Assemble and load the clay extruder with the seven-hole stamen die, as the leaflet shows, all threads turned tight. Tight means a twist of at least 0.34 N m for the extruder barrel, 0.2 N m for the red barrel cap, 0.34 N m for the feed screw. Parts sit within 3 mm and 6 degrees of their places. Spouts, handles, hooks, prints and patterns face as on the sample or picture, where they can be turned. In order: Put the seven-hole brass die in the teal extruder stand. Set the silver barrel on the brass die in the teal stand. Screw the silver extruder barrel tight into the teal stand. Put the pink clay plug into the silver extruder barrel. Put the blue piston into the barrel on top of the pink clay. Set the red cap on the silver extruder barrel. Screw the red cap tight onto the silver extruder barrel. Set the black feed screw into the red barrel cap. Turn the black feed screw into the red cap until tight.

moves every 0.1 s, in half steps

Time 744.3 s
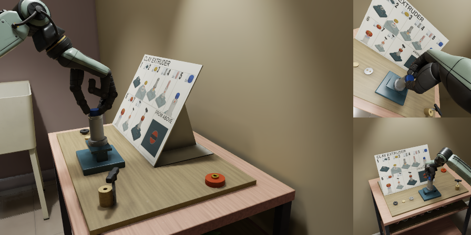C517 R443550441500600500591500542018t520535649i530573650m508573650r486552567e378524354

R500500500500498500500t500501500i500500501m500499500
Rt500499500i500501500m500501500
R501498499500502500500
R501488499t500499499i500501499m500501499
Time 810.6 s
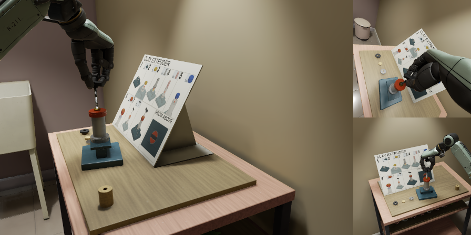C517 R443533447502600504541496591013t519539649i531570651m508573651r487551567e387522359

Rt500497500i500503500m500503500
R499500499t500494499i499507499m500506499r500499504
Rt500492499i500510499m500508499r500499506
Rt500491500i500511500m500510500r500499506
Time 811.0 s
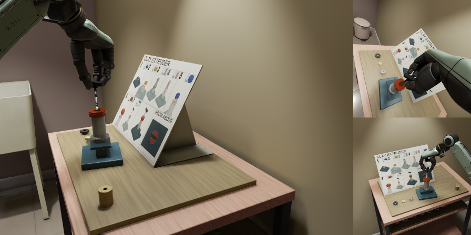C517 R443533447502600504542496591027t519533648i531578650m508580650r487550572e387522359

Rt500490500i500511500m500510500r500499507
Rt500492500i500508500m500508500r500499506
Rm500504500r500499505
R500500500500502500500r500499503
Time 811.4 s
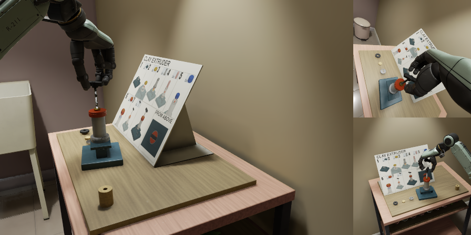C517 R443533447502600504542496591045t519524649i531588650m508589650r487549579e387522359

hold
hold
R490500521496500501500
R481500541493502504500
